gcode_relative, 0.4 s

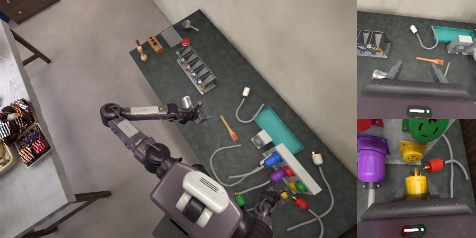R 324 -386 79, 37 -45 -81, -32 -88 34, 49. L 445 243 279, 62 -23 -75, -34 -94 0, 74. Base. Camera 124 14 1393, 16 29 -94, 61 -78 -13

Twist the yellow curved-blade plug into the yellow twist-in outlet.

T1 G91 G1 X20.6 Y-8.0 Z-15.9 A-0.1 B0.4 C-0.4 S38.7
